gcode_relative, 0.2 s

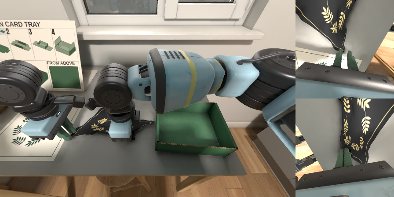R 414 65 799, -1 0 -100, 100 0 -1, 2. L 416 258 808, -1 0 -100, -100 -1 1, 16. Base. Head 0 46. Camera 241 0 1152, 70 0 -72, 0 -100 0

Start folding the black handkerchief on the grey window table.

T1 G91 G1 X0.0 Y0.0 Z0.0 A0.0 B0.0 C0.0 S0.0
T2 G91 G1 X13.0 Y-4.7 Z14.5 A0.0 B0.0 C0.0 S26.3
